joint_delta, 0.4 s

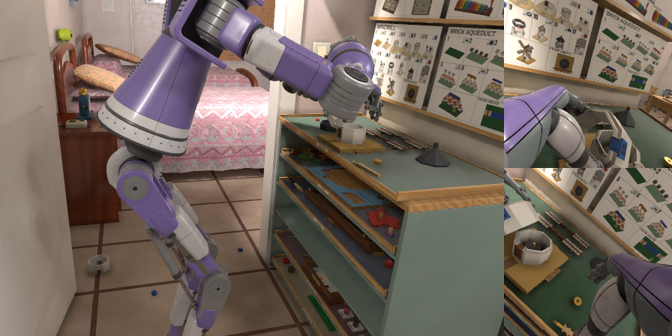R joints 83 35 -64 112 39 -85 56, 526 -63 964, 0 1 -100, 98 18 0, 96, tips 15 -10 124, 23 105 125, 7 105 126, -10 40 66. L joints 104 55 -119 76 42 25 99, 606 214 923, 14 -80 -58, -98 -1 -21, 93, tips 15 8 124, 24 -101 126, 7 -100 125, -10 -42 56. Torso joints 453. Base. Camera -155 -1138 1235, 28 89 -35, 96 -28 5

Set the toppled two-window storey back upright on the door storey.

Rt500500500m500500500r500500500 L595536509653465247473485t500484503i500507502m500508500r500501500
